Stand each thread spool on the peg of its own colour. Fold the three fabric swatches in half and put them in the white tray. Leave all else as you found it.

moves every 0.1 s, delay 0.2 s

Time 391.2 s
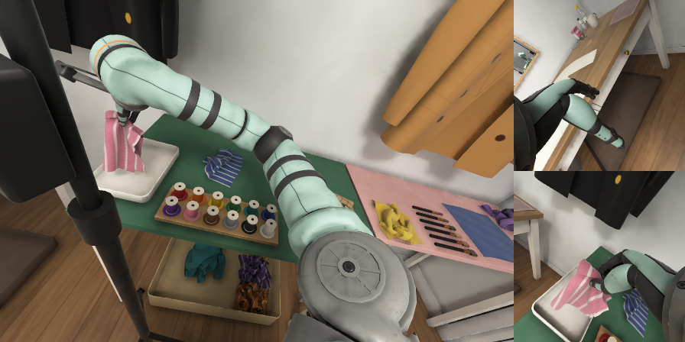C539 R442569356466594503498496600000t515538603i518551604m504547606e527555344 L365580259500600500589500454081t513510603i518411604m503411605e396547175 E445530

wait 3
R501499499
R501500498
R501501497
R501502497
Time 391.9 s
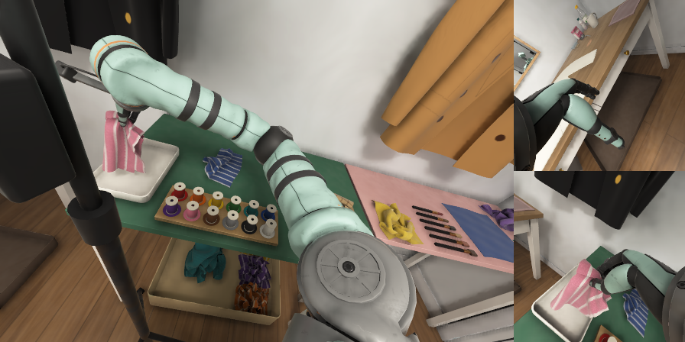C539 R442569356466594503498496600000t515538603i518551604m504547606e527556344 L365580259500600500589500454081t513510603i518411604m503411605e396547175 E445530

R501504496
R500505495
R500506494
R500507493
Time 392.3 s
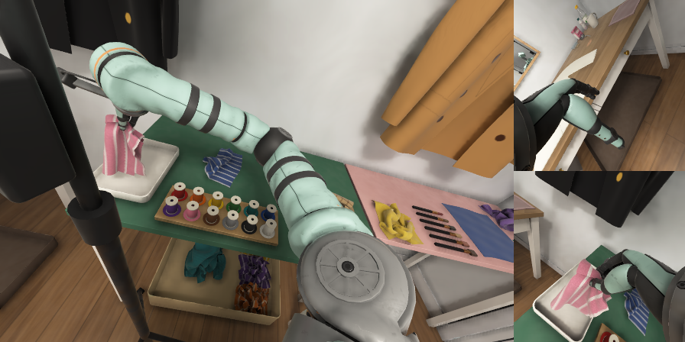C539 R442572355466594503498496600000t515538603i518551604m504547606e527556344 L365580259500600500589500454081t513510603i518411604m503411605e396547175 E445530

R500508493
R500509494
R500510496
R500511498e499512496
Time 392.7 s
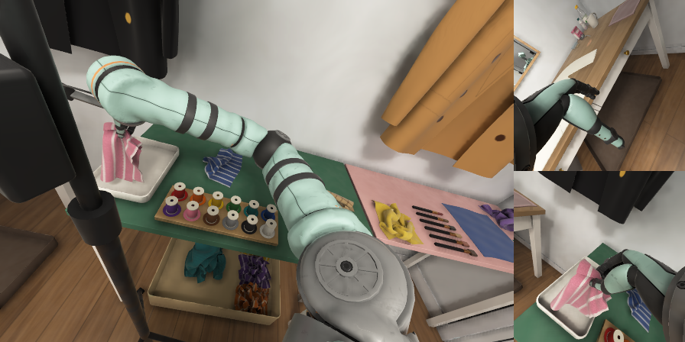C539 R442576352466594503498496600000t515538603i518551604m504547606e527559344 L365580259500600500589500454081t513510603i518411604m503411605e396547175 E445530

R501511500
R501510502499500499500
R500508506
R499505509500501499500
